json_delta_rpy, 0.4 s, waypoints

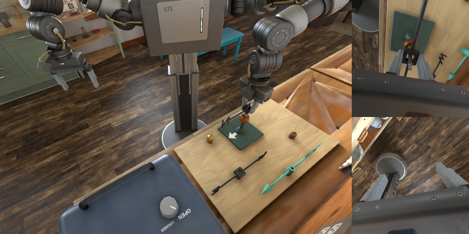R 380 -429 302, 0 0 -100, 0 -100 0, 110. L 462 224 179, 0 0 -100, 87 49 0, 32. Camera 936 -57 679, -67 -2 -74, 5 100 -7

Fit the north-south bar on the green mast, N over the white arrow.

{"right": {"position": {"x": -0.6, "y": -0.1, "z": 0.1}}, "left": {"position": {"x": -0.8, "y": -0.3, "z": -31.4}, "rotation": {"roll": -0.1, "pitch": -0.2, "yaw": 0.0}, "grip": 0.01}}
